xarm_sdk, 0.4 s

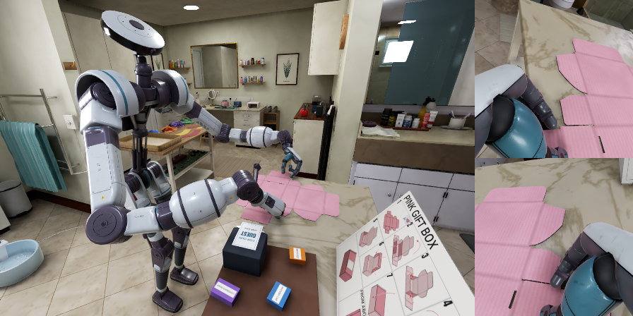R 677 -51 26, -24 63 -74, 94 -5 -34, 15, tips 21 33 153, 23 83 154, 9 54 93. L 694 328 25, -25 -75 -61, -94 5 33, 17, tips 21 -32 153, 23 -84 155, 8 -54 93. Base. Camera 835 -812 585, -34 86 -38, 93 36 -3
right.set_servo_cartesian([676.6, -51.3, 25.9, -155.5, -35.4, 72.3])
right.set_gripper_position(110)
right.move_thumb(21.1, 32.7, 152.9)
right.move_index(22.8, 82.6, 154.5)
right.move_middle(8.6, 54.5, 92.9)
left.set_servo_cartesian([694.2, 327.9, 24.8, 151.7, -46.3, -71.7])
left.set_gripper_position(118)
left.move_thumb(21.2, -32.4, 153.0)
left.move_index(22.8, -84.4, 155.0)
left.move_middle(8.4, -54.3, 93.1)
base.move(0.0, 0.0, 0.0)

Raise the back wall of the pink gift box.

right.set_servo_cartesian([653.9, -4.5, 42.9, -161.9, -45.5, 69.4])
right.set_gripper_position(246)
right.move_thumb(21.0, 20.7, 152.9)
right.move_index(21.0, 97.3, 154.7)
left.set_servo_cartesian([755.3, 322.7, 37.8, 158.3, -52.0, -76.3])
left.set_gripper_position(13)
left.move_thumb(22.3, -44.7, 151.0)
left.move_index(24.9, -70.7, 152.1)
left.move_middle(8.4, -54.3, 90.1)
base.move(0.1, 0.0, 0.0)
